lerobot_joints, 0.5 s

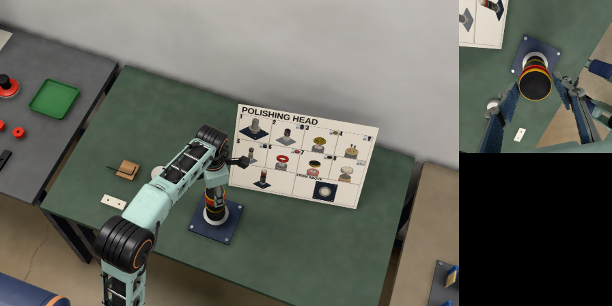R joints 5 14 -12 100 3 67 -137, 465 -119 215, 0 0 -100, -87 -49 1, 63. Torso joints 304. Base. Camera -153 -289 1614, 47 10 -88, 20 -98 0
{"j1.pos": 5.0, "j2.pos": 13.6, "j3.pos": -12.0, "j4.pos": 99.7, "j5.pos": 2.7, "j6.pos": 67.1, "j7.pos": -137.2, "grip.pos": 46, "t1.pos": 304.1, "forward.pos": 0.0, "left.pos": 0.0, "turn_left.pos": 0.0}

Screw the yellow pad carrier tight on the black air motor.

{"j1.pos": 6.1, "j2.pos": 13.4, "j3.pos": -10.6, "j4.pos": 99.9, "j5.pos": 2.3, "j6.pos": 67.0, "j7.pos": -147.1, "grip.pos": 38, "t1.pos": 304.1, "forward.pos": 0.0, "left.pos": 0.0, "turn_left.pos": 0.0}
